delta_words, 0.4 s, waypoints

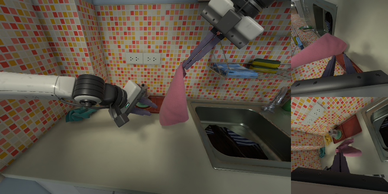R 145 92 366, -41 82 41, 68 57 -46, 2. L 23 277 353, 60 62 50, -59 77 -25, 32. Base. Head 6 32. Camera 454, 0 52 85, 100 0 0

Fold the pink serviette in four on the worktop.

R right 7 down 3 near 3 tipnear 6 cw 10 tipleft 7 open 1 L right 5 near 1 tipnear 11 ccw 9 tipright 9 B500500500
